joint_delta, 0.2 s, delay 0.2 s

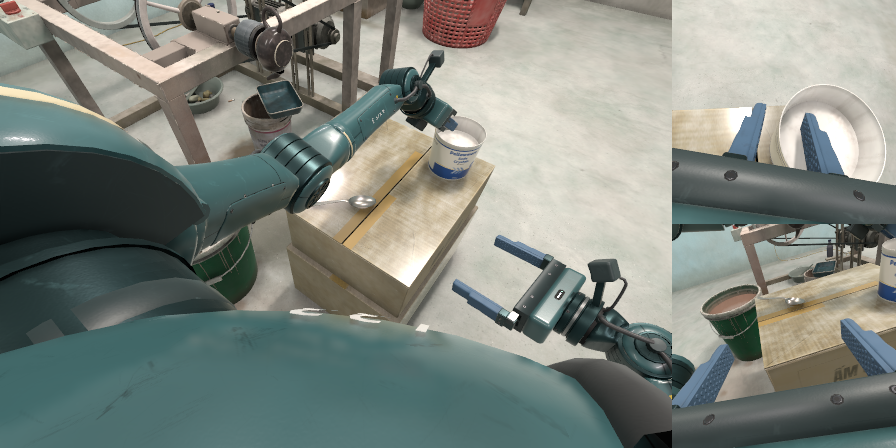R joints 20 25 -41 92 -77 45 -75, 440 26 502, 16 97 -21, 99 -16 0, 110. L joints 53 12 -12 38 -140 44 -27, 754 250 493, 72 -25 -65, -29 -96 5, 37. Torso joints 42. Camera 88 46 961, 47 37 -80, 62 -79 0

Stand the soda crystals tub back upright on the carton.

L492505499523496511512503
